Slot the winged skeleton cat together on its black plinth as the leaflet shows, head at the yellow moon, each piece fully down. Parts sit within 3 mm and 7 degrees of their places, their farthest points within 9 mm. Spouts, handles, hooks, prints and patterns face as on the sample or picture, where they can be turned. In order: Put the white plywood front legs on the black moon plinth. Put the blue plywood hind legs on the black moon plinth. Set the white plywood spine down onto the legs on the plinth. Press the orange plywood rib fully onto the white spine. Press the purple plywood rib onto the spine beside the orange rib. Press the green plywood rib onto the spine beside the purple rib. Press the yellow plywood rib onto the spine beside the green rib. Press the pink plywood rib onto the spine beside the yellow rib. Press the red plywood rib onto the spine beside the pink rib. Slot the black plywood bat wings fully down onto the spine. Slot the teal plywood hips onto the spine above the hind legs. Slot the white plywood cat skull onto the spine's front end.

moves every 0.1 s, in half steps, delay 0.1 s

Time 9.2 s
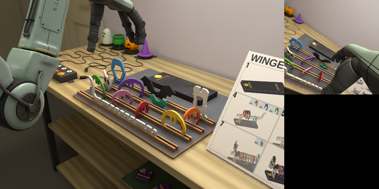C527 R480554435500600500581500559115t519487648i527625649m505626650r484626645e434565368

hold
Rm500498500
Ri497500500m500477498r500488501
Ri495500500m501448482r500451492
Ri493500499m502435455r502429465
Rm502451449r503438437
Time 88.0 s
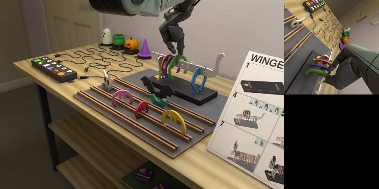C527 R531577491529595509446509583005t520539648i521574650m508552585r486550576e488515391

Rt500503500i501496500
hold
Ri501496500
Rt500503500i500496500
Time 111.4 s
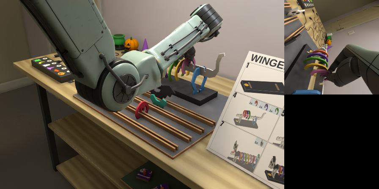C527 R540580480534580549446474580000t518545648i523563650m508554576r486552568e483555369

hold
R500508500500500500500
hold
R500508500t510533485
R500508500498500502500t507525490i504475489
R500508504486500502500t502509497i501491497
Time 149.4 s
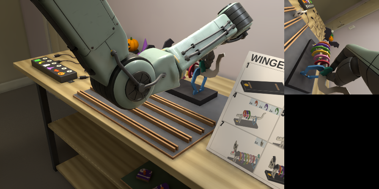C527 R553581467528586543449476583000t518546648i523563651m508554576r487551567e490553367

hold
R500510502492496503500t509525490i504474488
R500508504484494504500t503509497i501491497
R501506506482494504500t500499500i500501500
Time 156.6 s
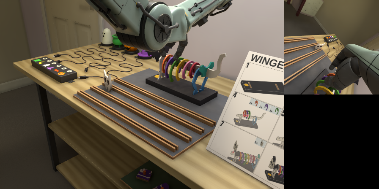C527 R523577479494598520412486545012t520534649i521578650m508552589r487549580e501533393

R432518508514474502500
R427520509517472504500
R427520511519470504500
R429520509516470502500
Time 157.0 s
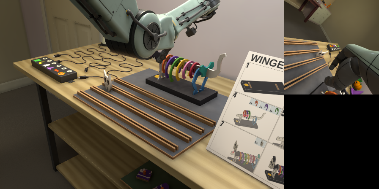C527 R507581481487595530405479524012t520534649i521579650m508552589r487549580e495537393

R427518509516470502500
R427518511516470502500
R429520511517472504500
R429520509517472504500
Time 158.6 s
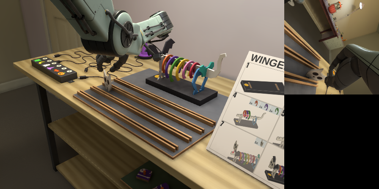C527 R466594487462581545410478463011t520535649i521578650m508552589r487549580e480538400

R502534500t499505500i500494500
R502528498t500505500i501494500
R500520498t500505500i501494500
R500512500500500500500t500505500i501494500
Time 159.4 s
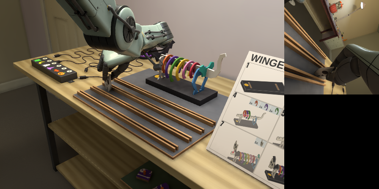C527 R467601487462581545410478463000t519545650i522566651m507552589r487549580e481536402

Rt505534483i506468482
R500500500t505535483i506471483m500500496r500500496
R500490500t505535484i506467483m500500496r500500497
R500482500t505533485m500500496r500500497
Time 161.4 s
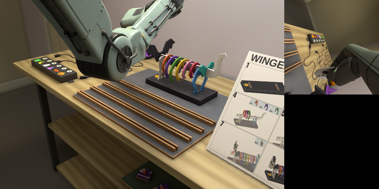C527 R494570503506581559413476543000t518547648i522565650m508554576r487551567e480548387

R535484524500536500500
R535490526502536500500
R535496524502536500500
R535498522500534500500
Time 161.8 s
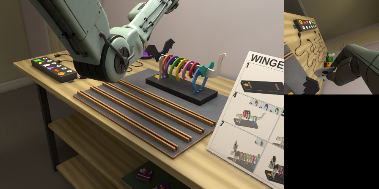C527 R503567508521581555428475565000t519547648i522565650m508554576r487552567e478548387

R533504520500530500500
R526510519502524498500
R516516512502516498500
R507516505500508498500
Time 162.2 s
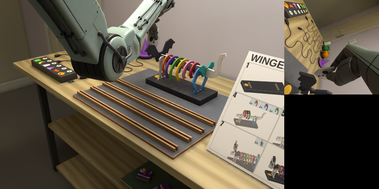C527 R511569513532581549444474579000t519547648i522565650m508554576r487552567e477548387

R502508500500504500500
R500502500
hold
hold
R502502496500498498500
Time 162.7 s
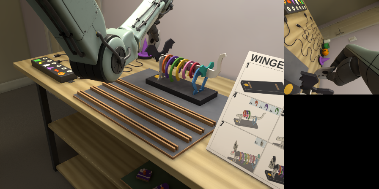C527 R511570513533581549445474580000t519547648i522565650m508554576r487552567e476549387

R505502493502498496500t508533485
R507502491502498496500
R505502491502498496500
hold
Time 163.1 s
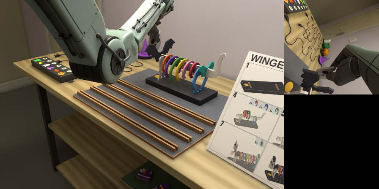C527 R512570512535580550444475579000t519547648i522565650m508554576r487552567e476549386

hold
hold
R500502500
R502502500502500498500
R502504500
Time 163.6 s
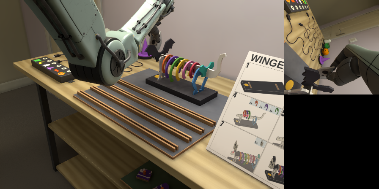C527 R512570511535579550443475578000t519547648i522565650m508554576r487552567e476550386

R500506500502500498500
R500514500504500498500
R498518498
R496516497505500495500
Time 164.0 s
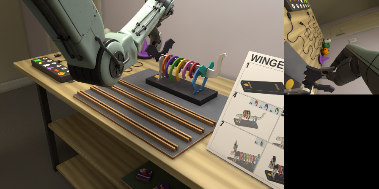C527 R512572511537577552443475578000t519547648i522565650m508554576r487552567e476550385

R496512497505500493500
R502510500496500502500
R509510507488500514500
hold
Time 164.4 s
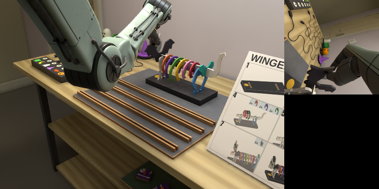C527 R512573511538576553442474577000t519547648i522565651m508554576r487552567e475551383

R502512502496500502500
R498514496502500496500
R496516497503500496500t509532485
hold
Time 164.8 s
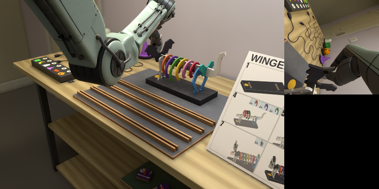C527 R513574511535578551443475578000t519547648i522565651m508554576r487552567e476550385

R500514500
R500512500
hold
hold
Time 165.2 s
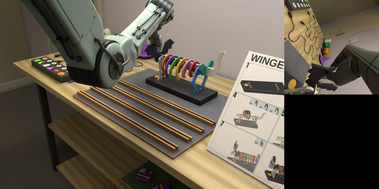C527 R512575511536577552443474578000t519547648i522565651m508554576r487552567e475551384

Rt509531487i507467484
R502510500495496507500t504515495i503483494
R502508500493492513500t500499500i501500500
R504504502494490515500i500501500
R504500502494492515500
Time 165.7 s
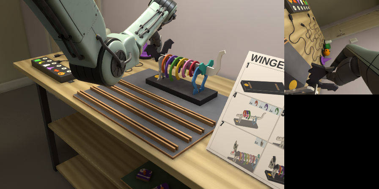C527 R512575511530580552442473576000t518546648i522566651m508554576r487552567e478548386

R504486500494492515500t501500500i499500500
R502472500495490513500t501499500i500501500
R504468500495492513500t501495500i499505499m500500501r500499501
R504472500496492515500t501491500i499511499m500498504r500498506
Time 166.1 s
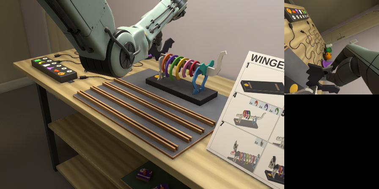C527 R513572511519584550440470574000t519544649i522568651m508554576r487552567e482546389

R502484500495494511500t501489500i499512499m500496507r500497508
R504496498t500489500i498511500m500500506r500497508
R507502493498498504500t500489500i499509500m500500504r500499506
R509500493t500489500i499510500m500500503r500500504
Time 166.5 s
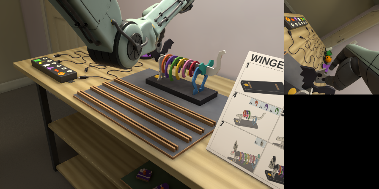C527 R513569511511587548439468572012t519534649i521579650m508551582r487549575e485543392

R509500493498496504500t500488500i499511500m500500503r500500503
R507502493499496506500t500488500i499511500m500500503
R507502493499498506500t500488500i500511500m500501504
R507502493498498504500t500488500i500511500
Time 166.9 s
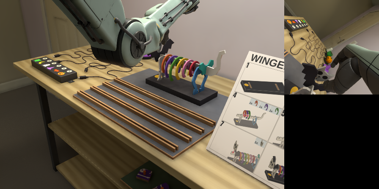C527 R515569509507588548439466571033t519520649i519592650m508552586r487548579e488541392

R507500493498498504500t500488500i500511500
R507502493498498504500t500488500i500511500m500500501
R507502493497496504500t500489500i500511500
R507502493497496504500t500491500i500510500
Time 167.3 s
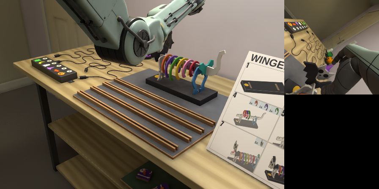C527 R516570508503588547439465571057t519504649i519607650m508553589r487548580e490540392

R509502493498498504500t500495500
R509502493498498504500
R507502493498496504500
R507506493499496506500
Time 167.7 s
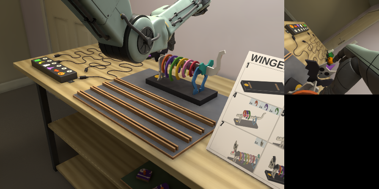C527 R518570506499589545438464570068t519497649i519616650m508552589r487548580e492539393

R507506493499498506500
R507504493498498504500
R509504493498498504500
R509504493498498504500
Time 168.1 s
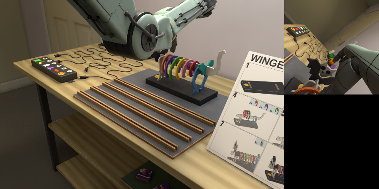C527 R519571505495589544438462569068t519497649i519616650m508552589r487548580e494538393

R507506493498498504500
R507506493498496504500
R507506493497496504500
R507504493498498504500
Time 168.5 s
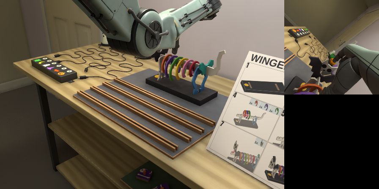C527 R520572503491590543438461568068t519497649i519616650m508552589r487548580e496536393

R507504493498498504500
R505504493
hold
hold
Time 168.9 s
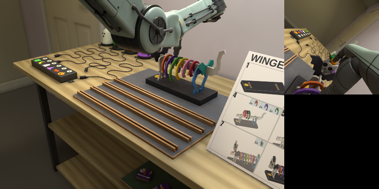C527 R522573502487590542438460567068t519497649i519616650m508552589r487548580e498535394

hold
R502506500498502500500
R502514498498504500500
R502522498
R502526496498502498500
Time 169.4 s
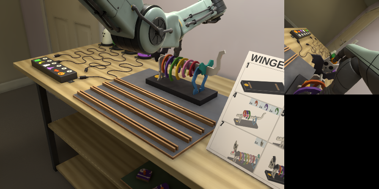C527 R522575502488590541439461569068t519497649i519616650m508552589r487548580e498535393

R500532496496500497500
R496536500496498497500
R495536505494496497500t502497500i501497500
R495536505492496497500t503496500
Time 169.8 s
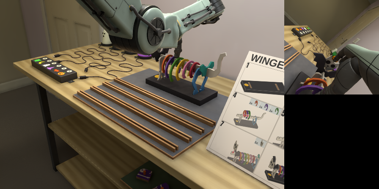C527 R522576501492592539438465570067t518500649i518620649m508552589r487548580e497535394

Rt503495499i502493501
R498534500i503492502
Rt503495499i503492502
Rt503495500i503491503
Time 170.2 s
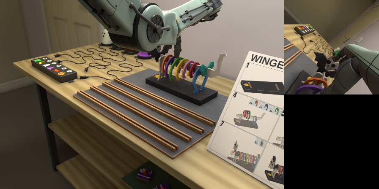C527 R522577501494593536436468570068t518499648i518619648m508552589r487548580e497534395

Ri503490503
R502536496500500502500t504494500i503489503
R501540494500500504500
R501544494498498502500i503489502
R502548496496498500500t504492499i503489502
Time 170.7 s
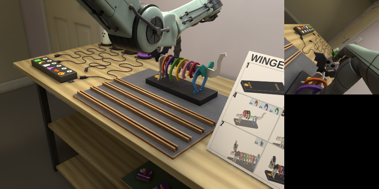C527 R522577501493593537437467570066t519500649i519618650m508552589r487548580e497535394

R500548498494498501500t504491498i503488502
R500548498494498501500i503487502
R500548496t504490498i503485503
Rt504489498i503484503
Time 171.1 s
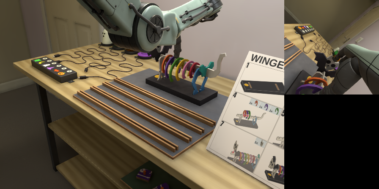C527 R522577501494593537436469570067t519500649i519620649m508552589r487548580e497534395

R500548496i503483503
hold
Rt503488498i503482503
R501550494496500502500i503482503
R501554490498500504500i503481503
R501556490t504488498
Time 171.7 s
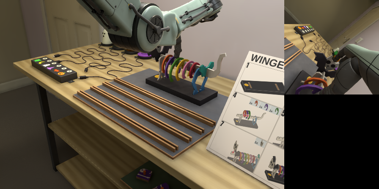C527 R522577501494593537436468570067t519499649i519618649m508552589r487548580e497535395

R501558492494498501500i503482503
R501560494492498501500t505486498i504481503
R501560494492498501500
R499560494492498499500t506485497
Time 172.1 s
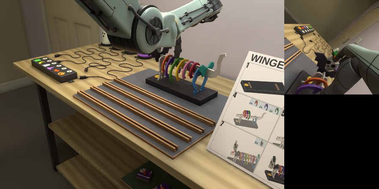C527 R522577500494592538436467570066t518500649i518618649m508552589r487548580e497535394

Rt506484497i505479503
R501560494
Ri505478503
Rt505485497
R503562492t506485497i506477503
R503564492
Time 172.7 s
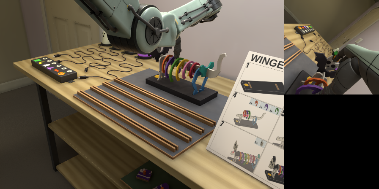C527 R522577501495592538436468570067t519498649i518617649m508552589r487548580e497535394

R503566492t506484496
R503568490i505476503
hold
hold
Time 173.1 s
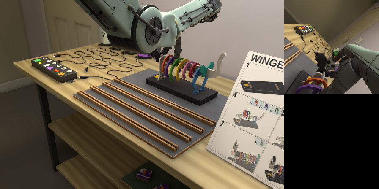C527 R522577501495592538436468570068t519498649i519617649m508552589r487548580e497535394

R503568490i505475503
R505568489
Rt507486497i505474503
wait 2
Rt507487497i505474503
R505568489i505473503
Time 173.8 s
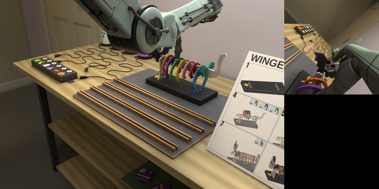C527 R522577500495592538436467569067t519498649i519617650m508552589r487548580e497535394

Rt507487496
Rt507487496
Rt508486496i505472502
Ri505471502
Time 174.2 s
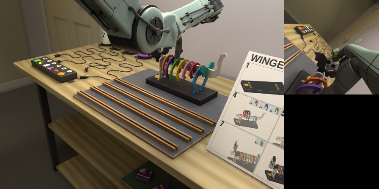C527 R523577500494592539436467569066t521499648i519618650m508552589r487548580e497535394

Rt505485496
Rt503486497i505471502
Rt500485497i505471502
Rt501486497i505471502
